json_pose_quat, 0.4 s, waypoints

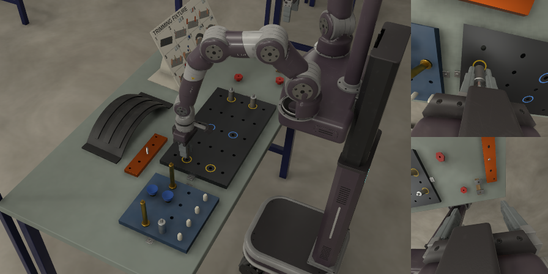R 301 -423 302, 0 -1 -100, 0 -100 1, 94. L 422 297 64, -1 0 -100, 0 -100 0, 24. Base. Camera -200 1361 1320, 33 -64 -69, -89 -45 0
{"right": {"position": [0.301, -0.423, 0.302], "rotation": [0.003, 1.000, 0.001, 0.000], "gripper": 0.094}, "left": {"position": [0.422, 0.297, 0.064], "rotation": [0.001, -1.000, -0.001, 0.003], "gripper": 0.024}, "base": [0.000, 0.000, 0.000]}

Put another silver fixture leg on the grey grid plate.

{"left": {"position": [0.421, 0.297, 0.056], "rotation": [0.001, -1.000, -0.001, 0.002], "gripper": 0.013}}
